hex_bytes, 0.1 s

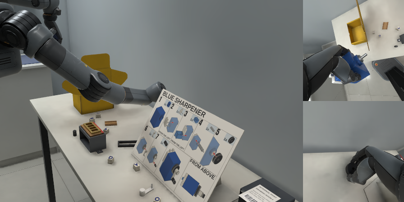R 142 637 1208, 0 100 -1, 97 0 -24, 38, tips 16 19 123, 26 73 124, 6 74 124, -13 41 59. L -493 304 1397, -40 79 -47, -41 -61 -68, 51, tips 17 -15 124, 27 -82 125, 6 -82 125, -16 -83 121. Base. Camera 661, 1 37 93, 100 -3 0

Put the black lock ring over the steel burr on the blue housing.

8007DE7717D17E87ABC207FC80D7FF8008008008007F47FD8008008008008008008008008009F0800800800800800800800800800800800800800800800
